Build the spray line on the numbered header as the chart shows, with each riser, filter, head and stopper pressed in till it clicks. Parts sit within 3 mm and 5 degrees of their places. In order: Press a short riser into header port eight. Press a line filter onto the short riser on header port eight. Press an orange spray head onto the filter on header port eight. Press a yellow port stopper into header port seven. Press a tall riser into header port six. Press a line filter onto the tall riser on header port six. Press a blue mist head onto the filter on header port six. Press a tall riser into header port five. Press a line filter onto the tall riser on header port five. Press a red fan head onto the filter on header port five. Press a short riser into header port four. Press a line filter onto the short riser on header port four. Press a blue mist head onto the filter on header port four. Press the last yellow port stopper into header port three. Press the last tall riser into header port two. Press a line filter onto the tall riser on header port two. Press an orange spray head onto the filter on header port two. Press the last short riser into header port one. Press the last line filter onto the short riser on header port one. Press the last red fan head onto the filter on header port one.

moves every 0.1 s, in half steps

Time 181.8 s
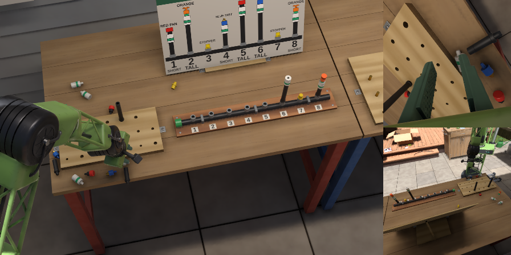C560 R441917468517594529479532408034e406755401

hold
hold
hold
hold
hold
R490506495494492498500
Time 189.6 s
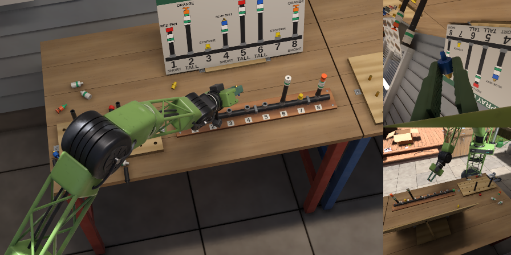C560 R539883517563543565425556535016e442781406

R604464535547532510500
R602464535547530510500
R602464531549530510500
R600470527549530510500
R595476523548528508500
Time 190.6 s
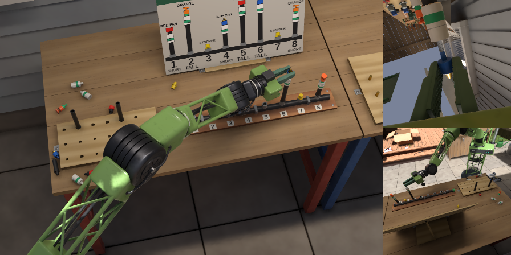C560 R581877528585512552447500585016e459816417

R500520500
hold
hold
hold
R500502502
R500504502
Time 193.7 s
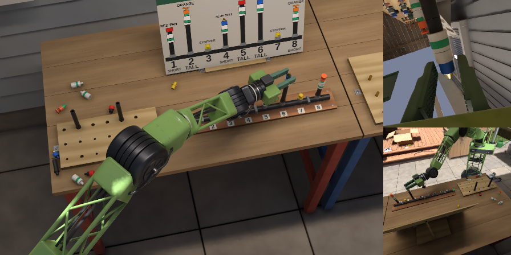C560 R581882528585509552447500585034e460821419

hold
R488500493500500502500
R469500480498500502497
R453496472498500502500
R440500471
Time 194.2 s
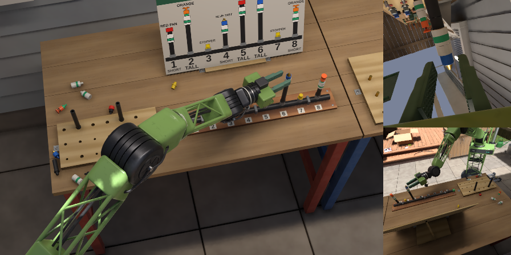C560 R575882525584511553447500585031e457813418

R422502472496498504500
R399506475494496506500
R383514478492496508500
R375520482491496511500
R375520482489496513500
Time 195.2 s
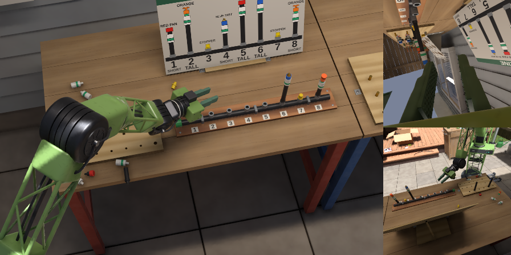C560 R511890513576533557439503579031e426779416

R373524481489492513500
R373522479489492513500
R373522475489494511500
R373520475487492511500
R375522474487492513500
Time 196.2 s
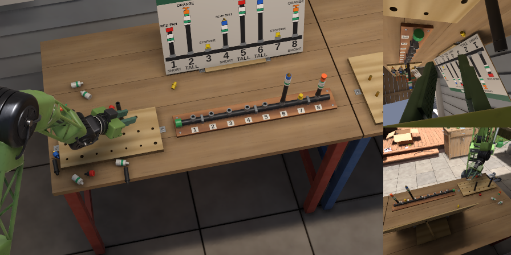C560 R441902498558558557427506568031e390761414

R374528472489492511500
R375532474491492511500
R375536480491490511500
R375540486493488510500
R386542504495488510500
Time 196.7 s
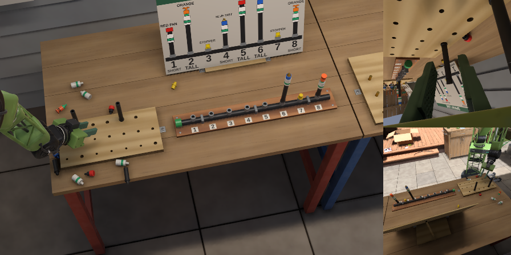C560 R407911491547568556421504561031e371759417

R403544529496490508500
R432538542498492506500
R462528546500492506500
R484516531
R495506514
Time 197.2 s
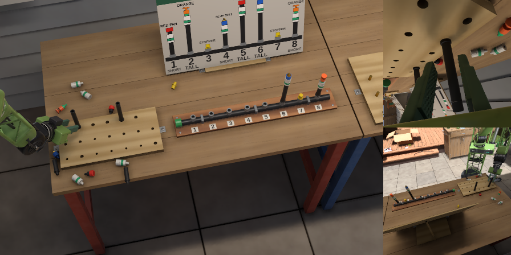C560 R391920500539571558417501555031e363766424

hold
hold
R502504502500500500494
R511514511500500502500
R519526521
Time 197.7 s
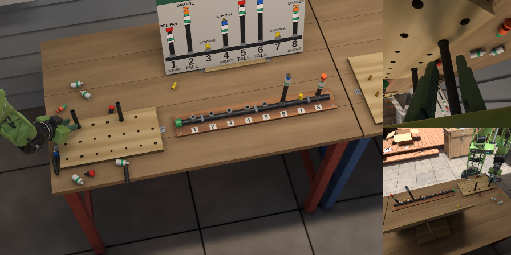C560 R391921502539571559416500555025e364767425

R521534525
R515530523
R511520515
R507512510
hold
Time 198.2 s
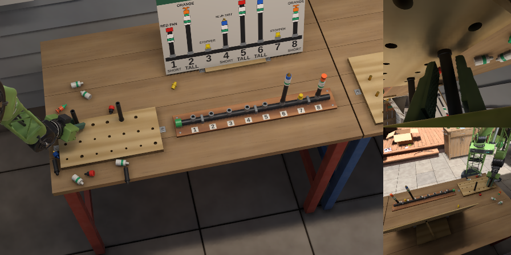C560 R395928507539571559417500555025e367774431

hold
R500498500500500500474
R500500500
hold
hold
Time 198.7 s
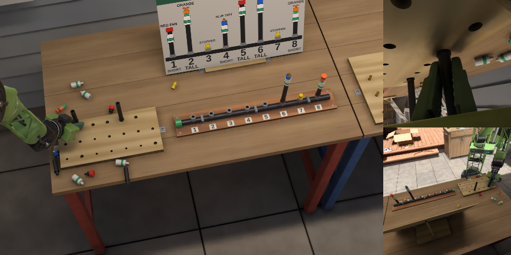C560 R395928507539571559417500555015e367774431

hold
hold
R500498500
R500490500
R500482500
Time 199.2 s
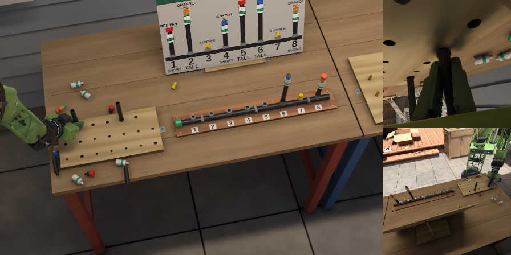C560 R395926507539571559416500555014e367773430

R500468500
R500462500
R500472500
hold
R500502500
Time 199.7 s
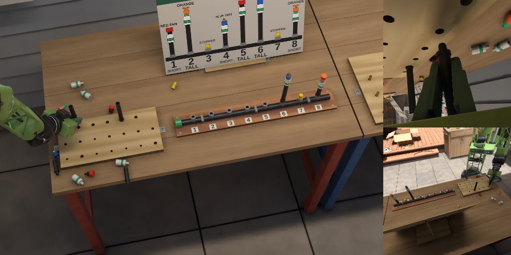C560 R395920507539571559416500555014e367768426

hold
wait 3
R498500500
hold
hold
hold
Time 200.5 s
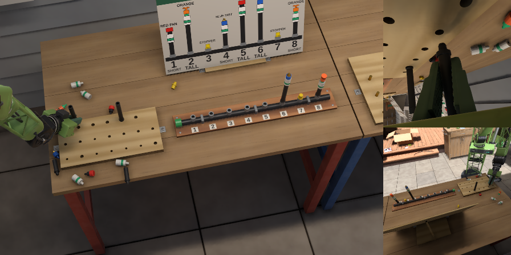C560 R395920507539571559417500555014e366768426

R521488517504500502500
R544474538508500504500
R567462553508500506500
R579454562510500507500
R591450565512500507500
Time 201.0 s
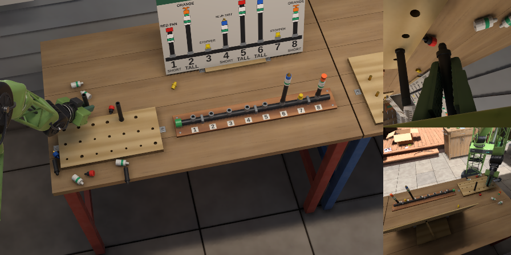C560 R408913518536569563417493555014e376767424

R595450563510500505500
R601454555508500506500
R608460544508502506500
R616470534506504504500
R619476524504504504500
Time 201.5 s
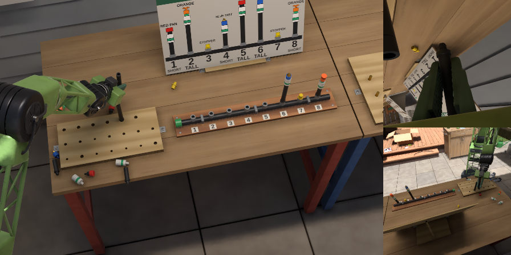C560 R438901532533566567418485556014e394769421

R623482518502504502500
R625486512500504502500
R623494510500506502500
R625500508500506500500
R624506506500506498500
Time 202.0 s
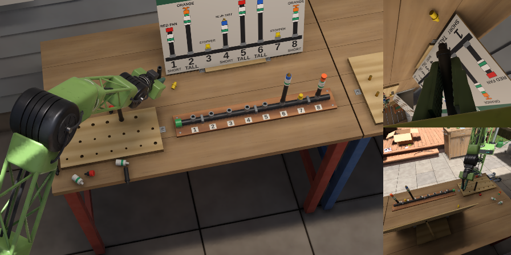C560 R472899536535567566421483559014e413776419

R626508501500506498500
R626508497498506498500
R626510493498506498500
R624512490496506496500
R623514486496506496500
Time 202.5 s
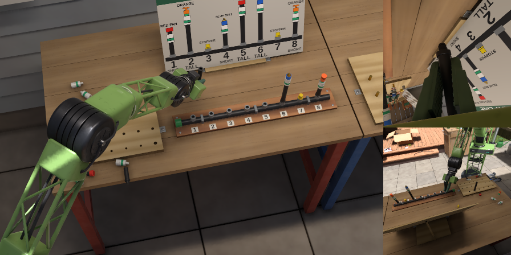C560 R507901535540568562425486564014e432788419

R625512484496506496500
R627510481496508494500
R627508481496508494500
R625512480494508494500
R623516476494510492500
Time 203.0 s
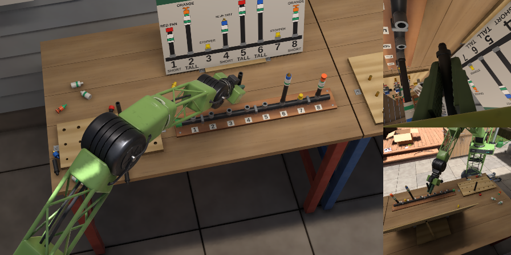C560 R542904530546569555429492570014e450803417

R615520476494510492500
R593526481494508492500
R567536486496506494500
R532538494498504496500
R508536500
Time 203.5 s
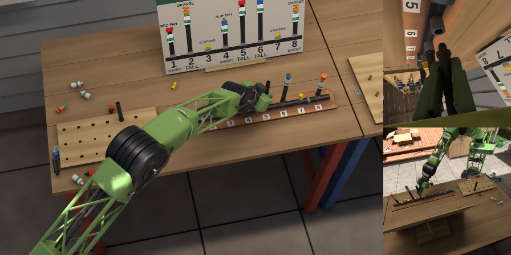C560 R563912526553570549433499574014e461818417

R498522500
hold
hold
hold
R500502500
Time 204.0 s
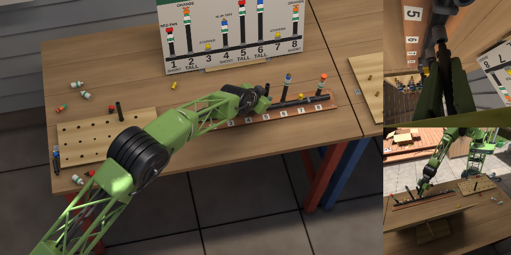C560 R564916526554569548433500574014e461820418

R500504500498500500500
R500506502
R500508502
R500510500
R500510500
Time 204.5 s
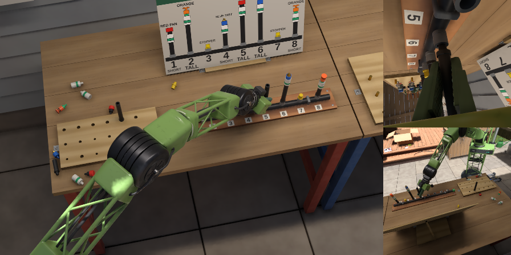C560 R564917526554570548433500574014e461821418

R500512500
R500512500
R498512500
R498512500
R500518500
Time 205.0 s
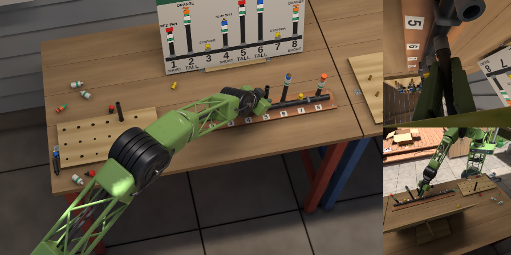C560 R564919526554569548433500574014e462822419

R500522500
R498526500
R500502500
hold
hold
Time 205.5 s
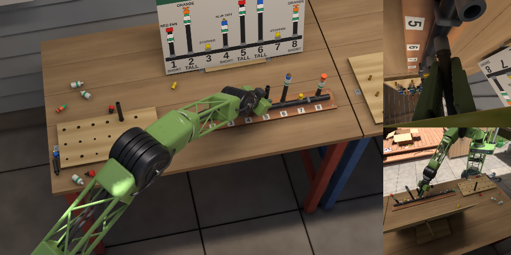C560 R564920526553570548433500574014e462823419

hold
hold
hold
R500500500500500500500
hold
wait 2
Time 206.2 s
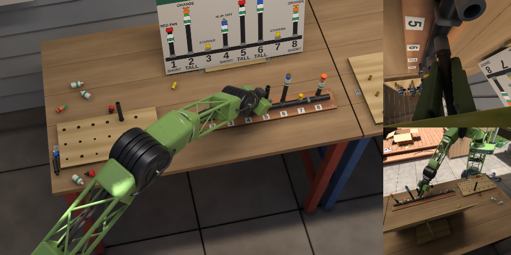C560 R564920526553571547433500574014e462823419

R500500500500500498517
hold
hold
hold
hold
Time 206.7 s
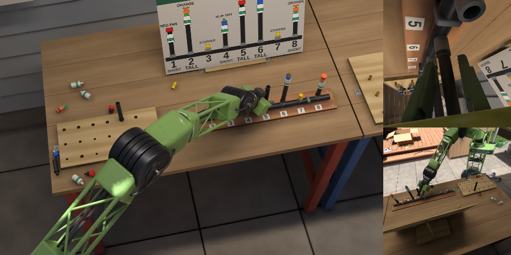C560 R564920526553570547433500574031e462823419

hold
R494494496
R481480487
R469466480500500500506
R455460480502504504500
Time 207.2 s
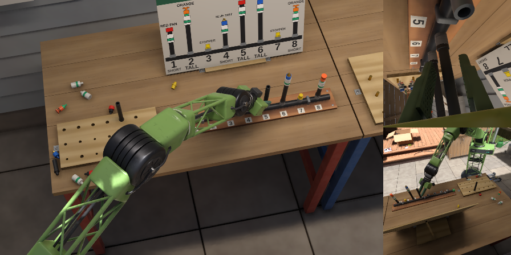C560 R559915523553570547434500575037e459816417

R437468489503508510500
R408478503501514520500
R387490514501520528500
R375500520502524532500
R373508523500524534500
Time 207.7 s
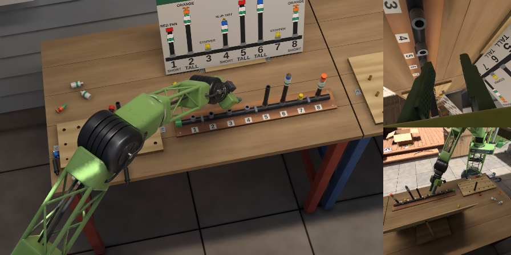C560 R531911525544580541449485585037e446801419

R371512527500524534500
R369514527502526534500
R369516525502526534500
R371514525500524534500
R369512523500524534500
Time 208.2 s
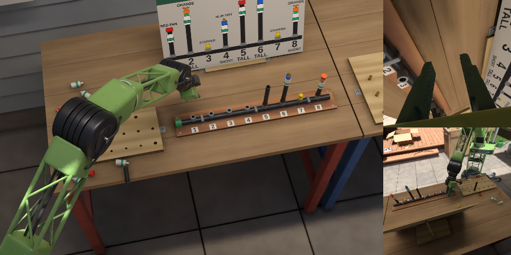C560 R495914532526590534478472593037e430795426

R369512523500524532500
R369512523498524532500
R369514523498524532500
R369514521498526532500
R367512521496524532500
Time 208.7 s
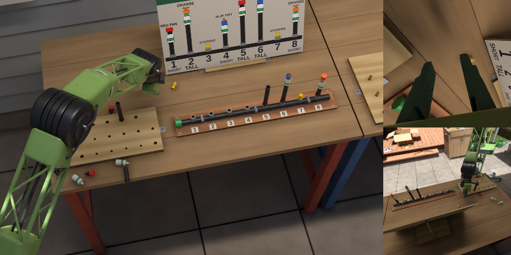C560 R459917537507596528509471595037e416793431

R367512521494524532500
R369512517494524532500
R367514515494524530500
R366516511494524530500
R368518507494524530500
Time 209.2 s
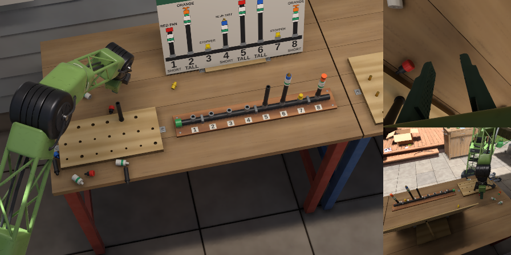C560 R422921541485596523537484591037e403793437

R374518503491522528500
R382516502491520524500
R400514501493518522500
R424508502495514518500
R452506500497508512500
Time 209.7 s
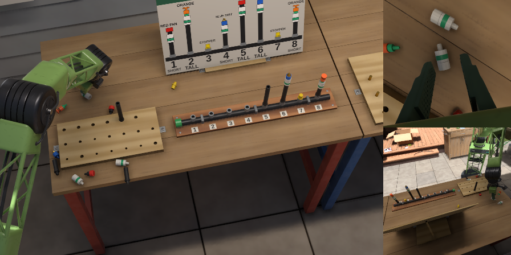C560 R395925541471593520554499584037e392793440

R476504499498504506500
R494500500
hold
hold
R498518498500500500494
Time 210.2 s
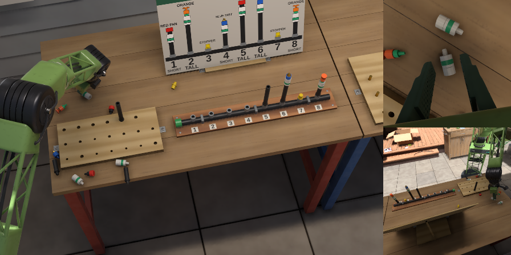C560 R394925541469593520555500583037e391793441

R498538494
R498546496
R500540500
R500528500
R500516500
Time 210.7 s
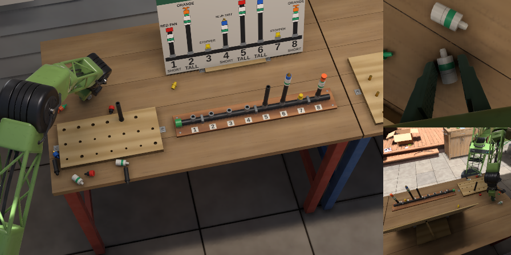C560 R393935540469593520555500583031e392799444

hold
R500502500
R500502500500500500469
hold
hold
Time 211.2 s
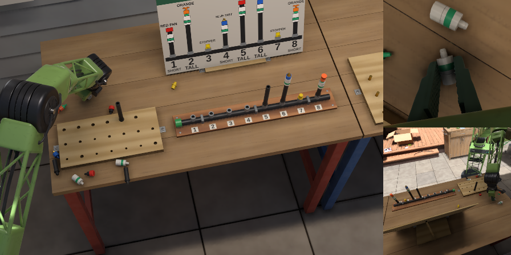C560 R393936540469593520555500583020e392799444

hold
hold
hold
R500498500
R500488500
R500474500
